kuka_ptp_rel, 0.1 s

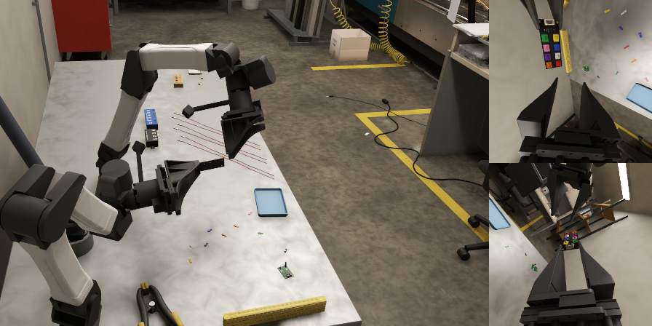R joints 66 -15 159 -65 145 95, 308 -31 245, 98 17 12, -7 -26 96, 29. L joints 23 23 58 69 50 23, 393 23 254, 9 -74 -67, 22 67 -71, 44. Camera 275 -1005 865, 13 84 -53, 99 -12 5

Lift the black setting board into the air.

R: PTP_REL {A1 1.20, A2 -1.23, A3 0.00, A4 3.59, A5 -0.66, A6 -6.45}
R: GRIP(18.8)
L: PTP_REL {A1 1.74, A2 5.04, A3 -4.71, A4 4.46, A5 6.56, A6 -4.62}
